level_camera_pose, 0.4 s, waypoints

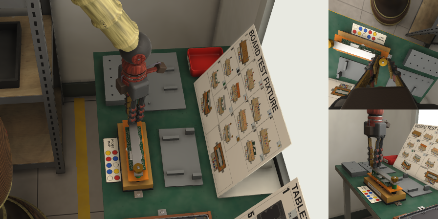R -7 1280 939, -1 100 0, -49 -1 87, 25. Camera 1386, 5 80 60, 100 -7 0
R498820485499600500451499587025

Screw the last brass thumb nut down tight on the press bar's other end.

R498820485499600500451499587041
